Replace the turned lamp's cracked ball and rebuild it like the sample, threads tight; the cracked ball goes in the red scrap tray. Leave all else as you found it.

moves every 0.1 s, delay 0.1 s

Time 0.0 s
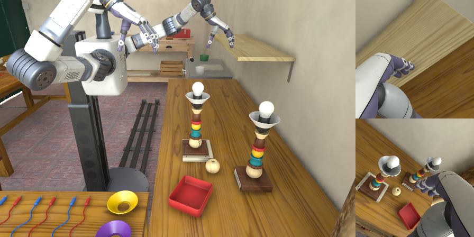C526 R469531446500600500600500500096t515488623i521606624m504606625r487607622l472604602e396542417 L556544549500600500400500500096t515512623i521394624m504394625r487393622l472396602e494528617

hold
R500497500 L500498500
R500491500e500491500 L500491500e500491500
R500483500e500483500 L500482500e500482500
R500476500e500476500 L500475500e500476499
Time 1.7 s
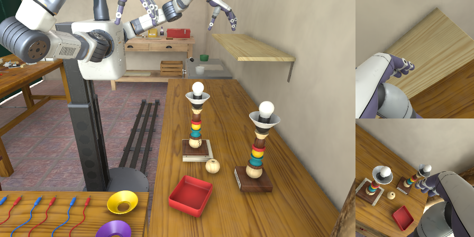C526 R469511446500600500600500500096t515488623i521606624m504606625r487607622l472604602e396522417 L556524549500600500400500500096t515512623i521394624m504394625r487393622l472396602e494508617

B500496497
B500484489
R500501498 B500468479
B501455470
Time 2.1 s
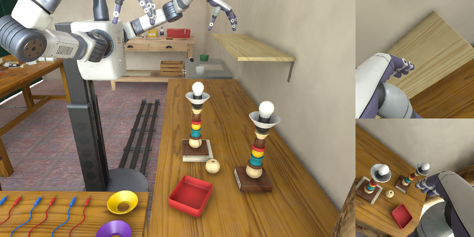C526 R466510440500600499600500497096t515488623i521606624m504606625r487607622l472604602e392522411 L556524540500600499400500504096t515512623i521394624m504394625r487393622l472396602e496508607

B502449465
L499500492 B503450466
B503457471
B503470480
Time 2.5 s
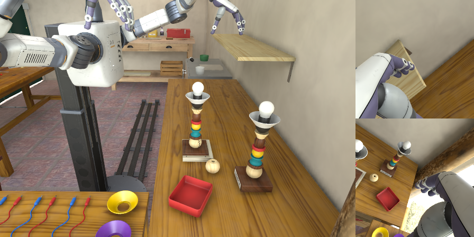C526 R454512408500600501599500487096t515488623i521606624m504606625r487607622l472604602e378522391 L553524498500600501401500514096t515512623i521394624m504394625r487393622l472396602e501508576

B502487491
hold
hold
hold
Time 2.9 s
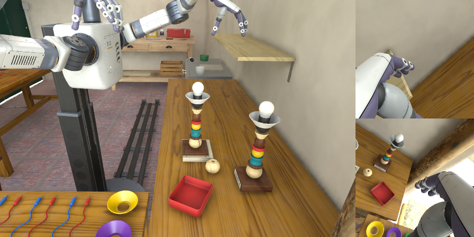C526 R452511406500600500599500485096t515488623i521606624m504606625r487607622l472604602e376522388 L553524495500600500401500515096t515512623i521394624m504394625r487393622l472396602e502508571

hold
hold
hold
hold
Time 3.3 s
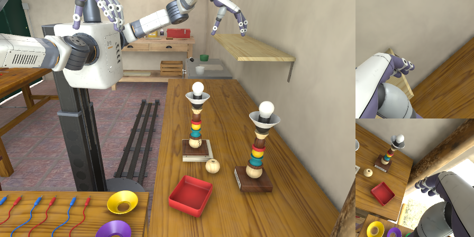C526 R452511405500600500599500485096t515488623i521606624m504606625r487607622l472604602e376522388 L553524494500600500401500515096t515512623i521394624m504394625r487393622l472396602e502508571

hold
hold
hold
hold
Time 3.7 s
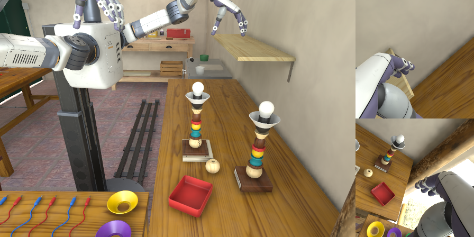C526 R452511406500600500599500485096t515488623i521606624m504606625r487607622l472604602e376522388 L553524495500600500401500515096t515512623i521394624m504394625r487393622l472396602e502508571

Li498500500m500512501r500507501l500501500
Li496500500m500543488r500533498l502518507
Li495500500m501558464r502561474l505549500
Lm502542455r502553453l507562474
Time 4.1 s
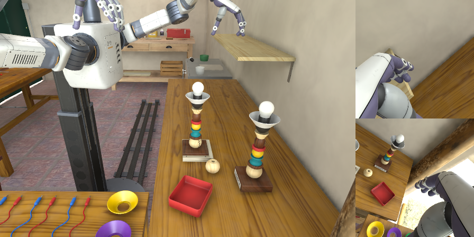C526 R452511406500600500599500485096t515488623i521606624m504606625r487607622l472604602e376522388 L553524495500600500401500515080t515512623i517394624m504439611r486432617l473419609e502508571

Li498500500m502518467r504528453l505542454
Lm501504486
Lm500502493l500499483
Lr500500495l501499493
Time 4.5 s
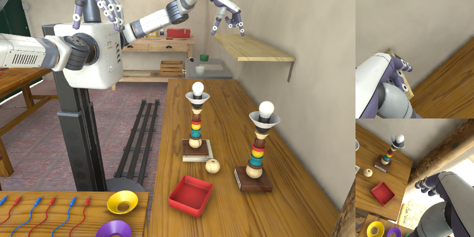C526 R452511406500600500599500485096t515488623i521606624m504606625r487607622l472604602e376522388 L553524495500600500401500515071t515512623i515395624m506456577r490460570l478461564e502508571

Rm500499500 Lm500500497
Ri498500500m500488501r500494501l500499500
Ri496500500m500457488r500467498l502482507
Ri495500500m501443464r502439474l505451500
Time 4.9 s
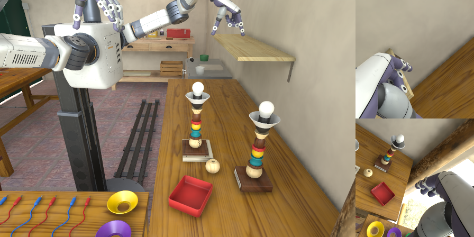C526 R452511406500600500599500485093t515488623i519605624m504587624r487594623l472599605e376522388 L553524495500600500401500515072t515512623i515394624m506456574r490460567l479461560e502508571

Rm502458455r502446453l507438474
Ri498500500m502482467r504472453l505458452
Rm501496486r501494474l503486463
Rm500498493r500499492l500502483
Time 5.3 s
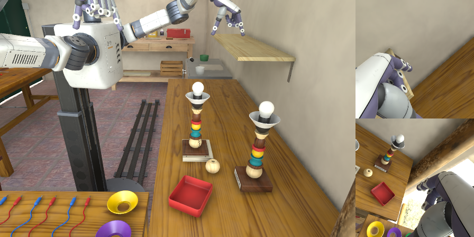C526 R452511406500600500599500485072t515488623i515605624m506544579r490540572l478538565e376522388 L553524495500600500401500515072t515512623i515394624m506456574r490460567l479461560e502508571

Rr500500498l500501496
Rm500500497r500501496l501500496
L499501498500502500500
Rr500500498 L497502494499504500500e500500501
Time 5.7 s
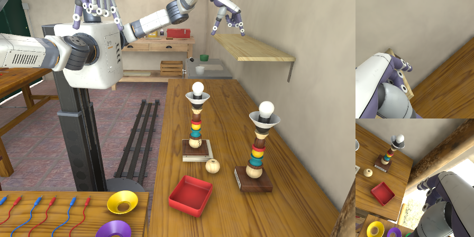C526 R452511406500600500599500485072t515488623i515606624m506544574r490540567l479539560e376522388 L553524494500600500401500516072t515512623i515394624m506456574r490460567l479461560e502508571

Rr500500499 L494504489497508501500e499498504
L491506485496511501500e498496508
L487508481494514501500e499496508
L483510478493516502500e499496510
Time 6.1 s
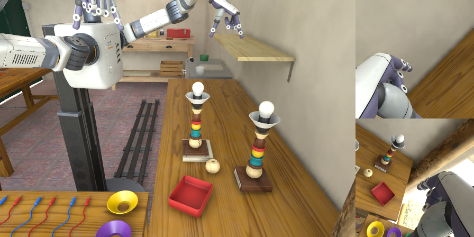C526 R452511406500600500599500485072t515488623i515606624m506544574r490540566l479539559e376522388 L549526488499600495405500530072t515512623i515394624m506456574r490460567l479461560e502507573

L478511476491518504500e498495511
L474512474489519505500e497494513
L470513475487519506500e497494514
L467512476485519507500e497495516
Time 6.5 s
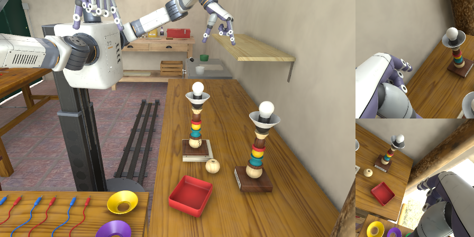C526 R452511406500600500599500485072t515488623i515606624m506544574r490540566l479539559e376522388 L538531478489598482416500554072t515512623i515394624m506456574r490460567l479461560e501504578

L464511478483518508500e497495517
L464509480481515510500e496494518
L466506484479511512500e495494519
L471503489477507513500e495494519
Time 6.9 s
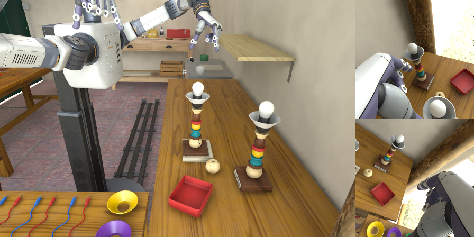C526 R452511406500600500599500485072t515488623i515606624m506544574r490540566l479539559e376522388 L523534469471588462429506570072t515512623i515394624m506456574r490460567l479461560e499501584

L478501493477503513500e494495520
L486498498476498513500e494495520
L495497503477493513500e494496519
L505497508479488513500e493496519
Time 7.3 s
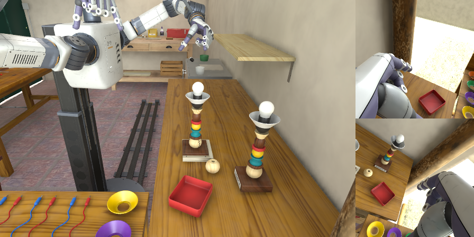C526 R452511406500600500599500485072t515488623i515606624m506544574r490540566l479539559e376522388 L516533466458565437426515565072t515512623i515394624m506456574r490460567l479461560e497499592

L514499513481484512500e493497518
L521502518483480511500
L527506524486477509500e493497517
L529510528489477508500e494498515
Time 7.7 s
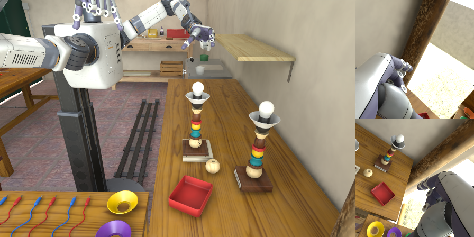C526 R452511406500600500599500485072t515488623i515606624m506544574r490540566l479539559e376522388 L524533473470541414409516539072t515512623i515394624m506456574r490460567l479461560e494498599

L529513531492477507500e494498513
L527514532494478507500e494497511
L524515532497479506500e494497511
L520515530498481505500
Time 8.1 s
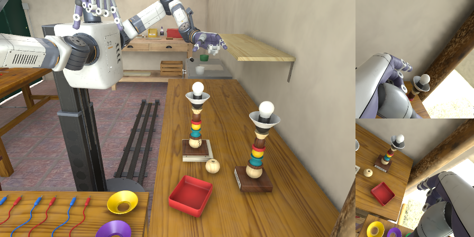C526 R452511406500600500599500485072t515488623i515606624m506544574r490540566l479539559e376522388 L537538485496531405401508507072t515512623i515394624m506456574r490460567l479461560e491497605

L515514525499485503500
L512511520500489502500
L508508514501492502500e498499503
L504504507e499500502
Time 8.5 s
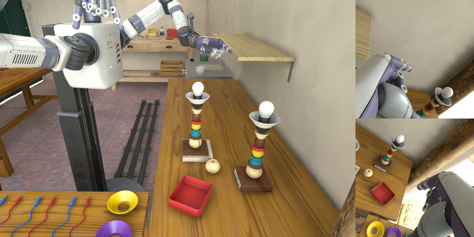C526 R452511406500600500599500485072t515488623i515606624m506544574r490540566l479539559e376522388 L543543494511530405401505490072t515512623i515394624m506456574r490460567l479461560e490497607

hold
L500500500
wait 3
R502502500501499500500
R505505499502498500500
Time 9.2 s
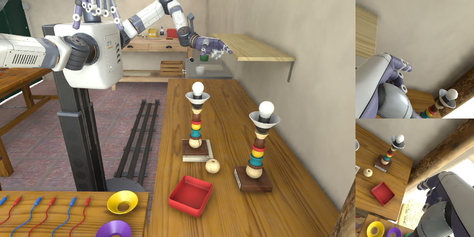C526 R452511406500600500599500485072t515488623i515606624m506544574r490540566l479539559e376522388 L543543495512531406401504489072t515512623i515394624m506456574r490460567l479461560e490497607

R509509498504496501500
R513513498506493501500
R518516500507491501500e523519490
R523518503508489502500e530521489
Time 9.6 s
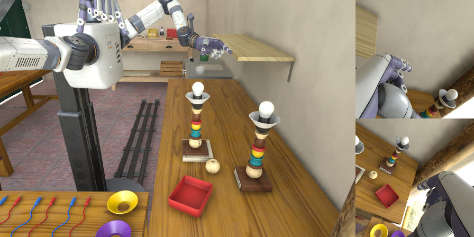C526 R456515405499600506600502492072t515488623i515606624m506544574r490540566l479539559e382528385 L543543495512531406401504489072t515512623i515394624m506456574r490460567l479461560e490497607

R528520507508487503500e537522488
R533521512508485503500e542521491
R537521519507482503500e548520494
R540520526505481504500e553516496 Le500500500
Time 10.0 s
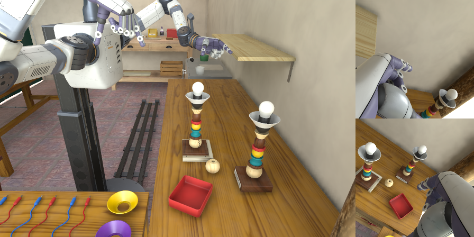C526 R468523409493598517599505513072t515488623i515606624m506544574r490540566l479539559e399537381 L543543495512531406401504489072t515512623i515394624m506456574r490460567l479461560e490497607

R541518534503479504500e558511500
R542514542501477504500e562504505 Le500500500
R540513548499477505500e561498510 Le500501500
R537510553496477505500e561491515 Le500502500
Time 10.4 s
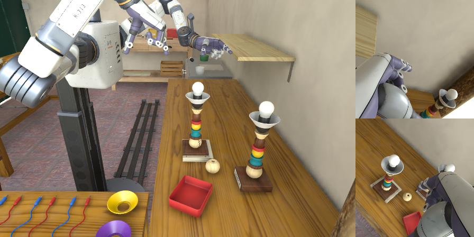C526 R485530424481597517590510543072t515488623i515606624m506544574r490540566l479539559e424539382 L543544494512531406401504489072t515512623i515394624m506456574r490460567l479461560e490497607

R532507556493477504500e559484520
R528506557491478504500e556480524
R522505555489480503500e550476527
R518504553488481503500e545472530
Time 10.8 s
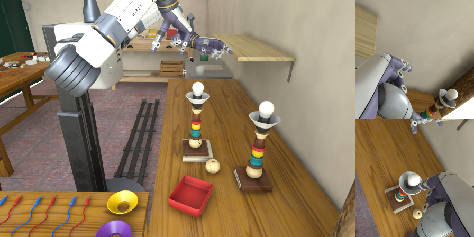C526 R497533446471596498571522567072t515488623i515606624m506544574r490540566l479539559e448531392 L543543495512531406401504489072t515512623i515394624m506456574r490460567l479461560e490497607

R513504548488483502500e537472530
R510504542487486501500e531472530
R507503536487488501500e525475528
R505503530489490500500e519475526
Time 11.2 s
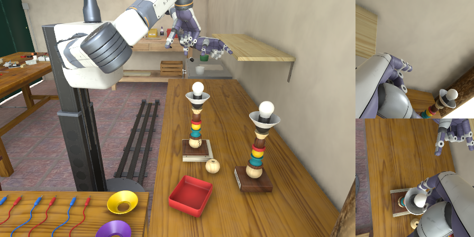C526 R503534464471592474553538576072t515488623i515606624m506544574r490540566l479539559e462520404 L543543495512531406401504489072t515512623i515394624m506456574r490460567l479461560e490497607

R504503524490492500500e514480522
R502502517492494500500e510484518
R501501511494496500500e507489513
R501501506497498500500e503494506
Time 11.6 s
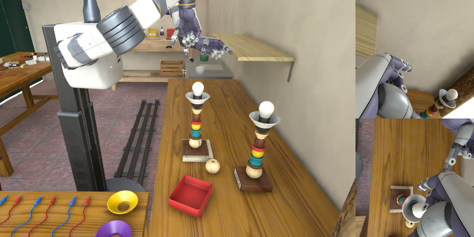C526 R505535472474587459544549575072t515488623i515606624m506544574r490540566l479539559e466513412 L543543495512531406401504489072t515512623i515394624m506456574r490460567l479461560e490497607

hold
R500500500
hold
hold
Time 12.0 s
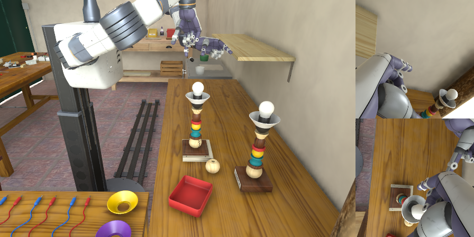C526 R505535473475587457544550575072t515488623i515606624m506544574r490540566l479539559e467512412 L543543495512531406401504489072t515512623i515394624m506456574r490460567l479461560e490497607

R500500500500501500500t500501500i500499500 L499501500t500499500i500501500
R501500499500504500500t500512502i500489502e496494499 L496508500498499500500t500488502i500511502
R503500498500509500500t500512501i500487501e493489498 L491518499495499500500t500488501i500513501
R506501497500519500500t500514501i500486501 L485533499491499500500t500486501i500514501
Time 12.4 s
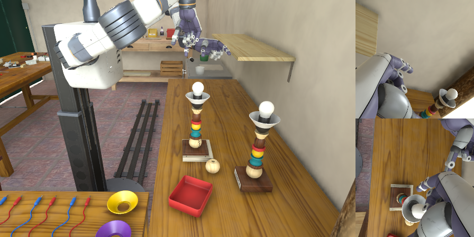C526 R505535473472587458548550572057t515497625i515595625m506544574r490540566l479539559e465510412 L541547494512528405401504488057t515503625i515405625m506456574r490460567l479461560e492501608

R510503496500529500500t500504501i500496501 L479545499488498500500t500496501i500504501r500500499
R513506494500540500500t500518500i500483500m500500498r500500498l500501499e494496496 L475554500486497500500t500482500i500517500m500500498r500500498l500500498
R515507492500548500500t500503500i500497500m500499500r500500499l500501500e492494495 L473554501486498499500t500497500i500503500m500500499r500500499l500500499
R514508490500553500500t501516499i501485499m500500498r500500498l500500499e492494495 L471554502489499499500t501484499i501515499m500500498r500499498l500500499
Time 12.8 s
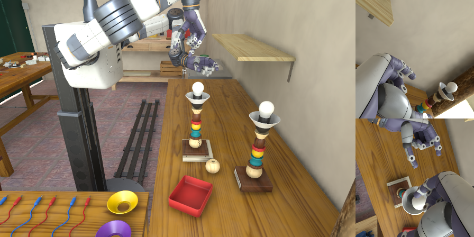C526 R509537471455586478577550538036t515511625i515581626m506544573r490540565l479540559e463508411 L532566494516511402401502484036t515489625i515419626m506456573r490460565l479461558e501525608

R513509490500554500500t500495499i500506499m500500501r500500501l500500501e492495495 L471552504492499500500t500505499i500494499m500500501r500500501l500500501
R512510491500554500500e494496496 L474547504494499500500r500500501
R512511491500554500500l500500501e495497497 L479541502494499500500
R512512491500555500500e495497497 L487528495
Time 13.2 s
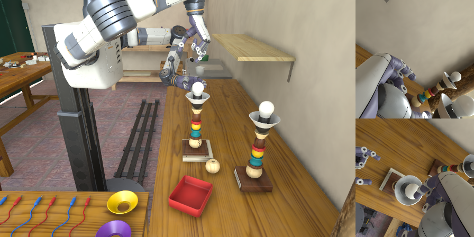C526 R514541469452586516582551473042t515507624i515586625m506543574r490540566l479539559e460506409 L521585496517501401401500483042t515492624i515414625m506456574r490460566l479461559e503546605

R511514491500554500500e497497499 L495514490
R511515491499554500500e498497500 L499504491
R510515492499553500500e500498501
R509515494500554500500e501498502
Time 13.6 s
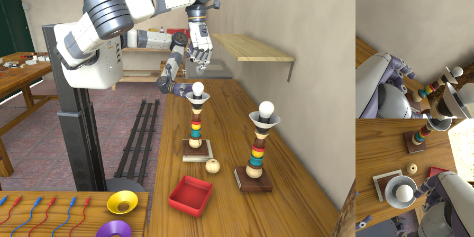C526 R520547466476586544541550424044t515506624i515587625m506544574r490540566l478539559e459505409 L520589493517500402401500483043t515493624i515413625m506456574r490460566l479461559e504550602

R509515495500553500500e502498503
R508514496500546500500e503499504 L501500500
R506512496500537500500e503499504
R504508497500525500500
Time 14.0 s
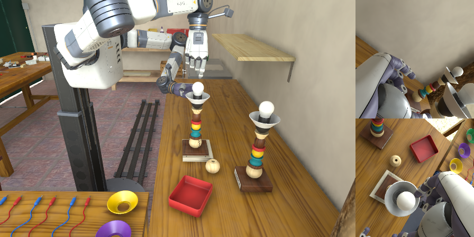C526 R524553465508586550487550415044t515506624i515587625m506544574r490540566l478539559e460505410 L520589493517500402402500483043t515493624i515413625m506456574r490460566l479461559e504550602

R502504498500516500500
R501502500
R500501500500502500500
hold
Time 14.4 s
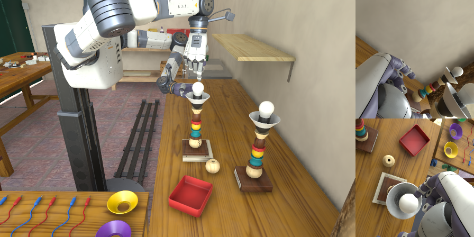C526 R525554464515586548474550417044t515506624i515587625m506544574r490540566l478539559e461505410 L520589493517500401401500483043t515493624i515413625m506456574r490460566l479461559e504550602

R500500500
hold
R500504500t500504500i500495500 L501500496500501500500t500496500i500504500
R498510499t501517499i501483499m500500498r500500498l501500499 L502499490500504500500t500491500i500509500m500500498r500499498l500500499
R497516498t500505500i500495500m501500500r500500499l501500500 L505498478500508500500t500496500i500504500m501500500r500499500l501500500
R497520498t501518498i501483498m500500498r500500498l500500499 L507498464500513500500t500501500i500498500m500500501r500500501
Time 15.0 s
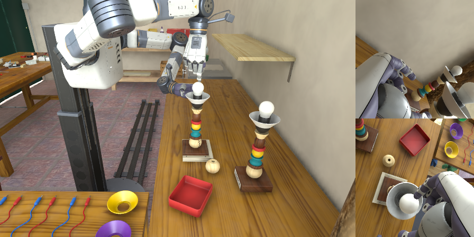C526 R524557464515587548475550417029t516516624i516576625m506544573r490540565l479539559e461506409 L520588490514500401401500486035t515488624i515419625m506456573r490460565l479461559e505549600

R496522498t499495501i499506501m500500501r500500501l500500501 L508498457500515500500l500500501e508490474
R496523497 L508498460500515500500
R497526499500500501500i499517502 L506498467500511500500
R498530502i498524503 L504500474
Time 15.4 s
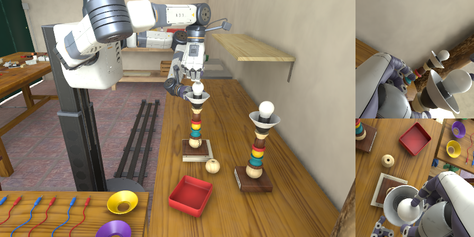C526 R522563462517586548475550417023t515514625i517561621m506543574r490540566l479539560e460509407 L522587474493499400400501507039t515490624i515416625m506456574r490460566l479461560e507547589

R499528504t500499499i497534505 L503501480
Ri496544507 L502501483
Ri495552508 L503501487
Ri495557507
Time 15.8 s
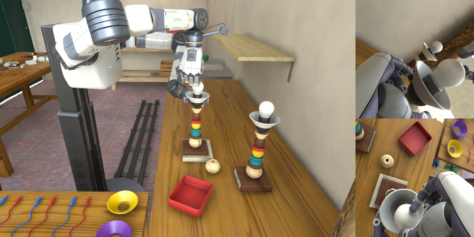C526 R522566462517586548475550417020t515512624i519550614m506544574r490540566l479539560e459510406 L521587466491499400400500509039t515490624i515416625m506456574r490460566l478461560e508548583

R502519505i495561506
Ri495563505
hold
L503501500
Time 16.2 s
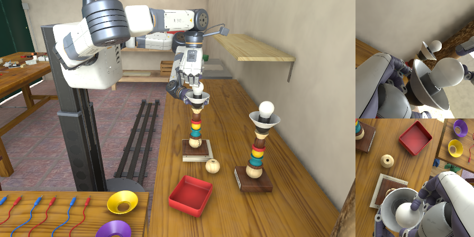C526 R522566462517586548475551417023t515512624i519556612m506544574r490540566l479539560e459510406 L522587465491500400400500509039t515490624i515416625m506456574r490460566l478461560e508548583

hold
L503501500
Ri495555508 L505502500
hold
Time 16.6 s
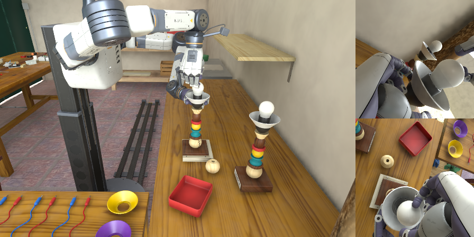C526 R522566462516587547475550417027t515512624i518565615m506544574r490540566l479539560e460511406 L522587465491500400400500509039t515490624i515416625m506456574r490460566l478461560e508548583

Ri499504501
Ri501477505
Ri501474504
Ri501478502
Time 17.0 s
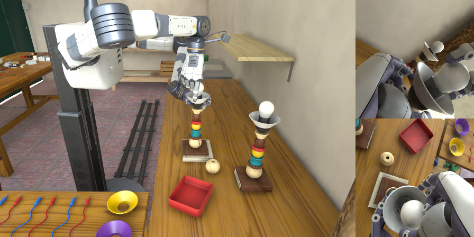C526 R522571463515587548474550417042t515512624i514594624m506544574r490540566l479539560e461512406 L523587465491500400400500509039t515490624i515416625m506456574r490460566l478461560e508548583

Ri501486500
Ri501489500
Ri501494500 Lt500496500i500504500
R501499502t501511500i501490500m500500499r500500499l500500499 Lt500487500i500513500
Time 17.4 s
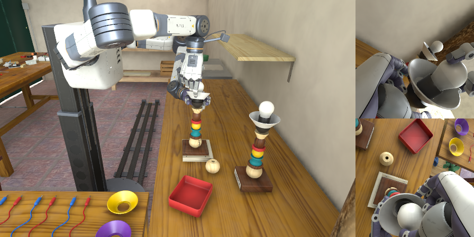C526 R522570463515587548474550417037t514511624i515582625m506544574r490540566l479539560e460512406 L523587465491500400400500509039t515490624i515416625m506456574r490460566l478461560e508548583

R502499503t502523497i502480498m500500497r500500497l500500497 L499500501501501500500i500513500
Rt503532493i503468493l501500497 Lt500490500i500510500
Rm500500497r500500497 Lt501494499i501507499m500500499r500500499l500500499
Rt503530493i504465492m500500497r500500497l501501498 Lt501483496i502518496m500500497r500500497l501500497
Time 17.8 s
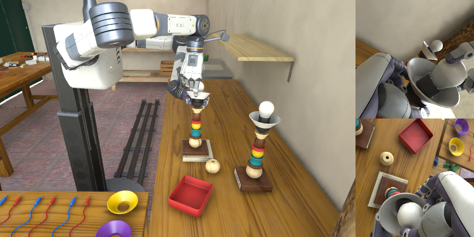C526 R522570463515587548474550417033t514515624i514583625m506544571r490540563l479539557e461511407 L523587465491500400400500509027t515482625i515425626m506456574r490460566l478461560e508547583

Rt504530493m500500497r500500497l500500498 L500500500t503471492i504529491
Rm500500497r500500497l500500498 Lt502472492m500500497r500500497l501499497
Ri504466492m500500497r500500497l500500498 Lt503468491i504531490m500500497r500500497l501500497
Rm500500497l500501498 Lt503469491m500500497r500500497l500500498
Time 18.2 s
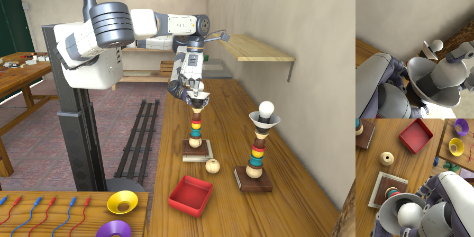C526 R522570463515587547474550417033t514515624i514582625m506544567r490540560l479540554e461511407 L523588465491501400400500509024t515480624i515426625m506456571r490460563l479460556e508547583

Rm500500497r500501498l500501498 Lt503471492i504530491m500500497r500500497l500500498
R501501501501498500500m500500497r500501498l500501498 L500499500499498500500t502479495i503522495m500500497r500500497l500500498
R501501500501495500500m500501498 L499500500499495500500t502487497i502515497m500500497l500499498
R502501500500491500500r500501499l500501499 L498500500500490500500m500500497r500499498l500499498
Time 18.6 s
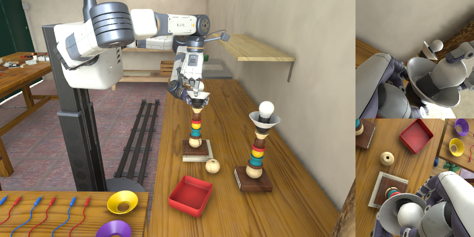C526 R522570463514587548476550417033t514515624i514582625m506544564r490541557l478541552e461512407 L523587465493500400400500507024t514480624i514426625m506456567r490460559l479460553e508548582

R502501501500487500500l500501499e500499500 L497500499500487500500m500500497
R502501501500486500500r499501499 L497500499500486500500t502486498m500499498r500499498l500499499
R502501501500485499500t501531492r499501499 L497500500500485500500t502484497i503519496m500499498r499499499l500499499
R503501501501485499500t499531492r499502499 L497500500500485500500t503481497i504522495r499499499
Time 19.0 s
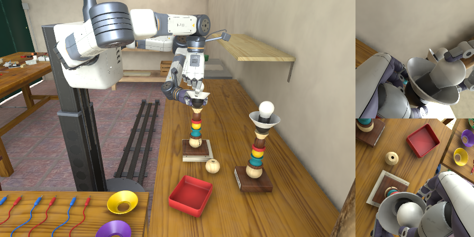C526 R522570463505587549490550414033t517515624i513582625m506545563r490542556l478542551e461512406 L522587464510500400400500490024t514480624i514426625m506456563r490459557l478459552e508551577

R503501501501485500500 L497500500500484500500t503478495i504526493r499498499
R503501500500485500500r500501500 L497500500500484500500t503475494i504529492
R503501501500484499500t499530492 L497499500500485500500t504473492i505532490
R502501501500484499500 L497500500500485500500t504471492i505533489
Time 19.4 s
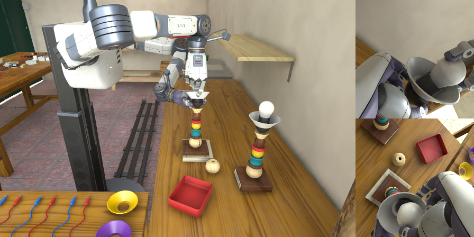C526 R522570463494587550508550414034t516515624i513582625m506545563r490543556l478542551e461513406 L522587464531501405405500469023t514479624i514426625m506455562r490457556l478458551e507556570

R502500501500485499500t499531492 L497499499499485499500
R501500501500485500500 L496499499499485499500
R501501501501485500500e500500500 L496499499500485500500
R501501501501487500500 L496499499500487500500
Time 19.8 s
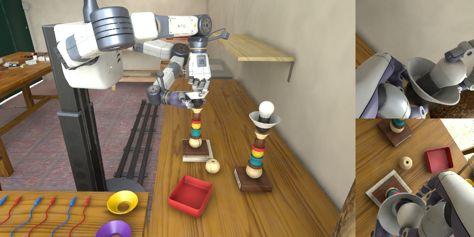C526 R523570463484587547527550418034t515515624i513582625m506545563r490543556l478542551e461514406 L522588464550500413413500450023t514479624i514426625m506455562r490457556l478458551e504562561

R500500501500491500500 L497499499500490500500e493513486
R500500501500495500500
Rt500531493 L498499501499498500500t504472492i506531490
hold
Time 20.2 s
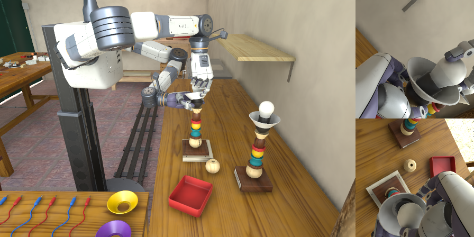C526 R523570463479587545536550421034t515514624i513582625m506545563r490543556l478542551e461513406 L522588464560501420420500440023t514479624i514426625m506455562r490457556l478458551e502565557

hold
hold
Rt500529494i506470494 Lt502474492i502529490
Rt500513498i503486499 L499498500t501488498i500514497
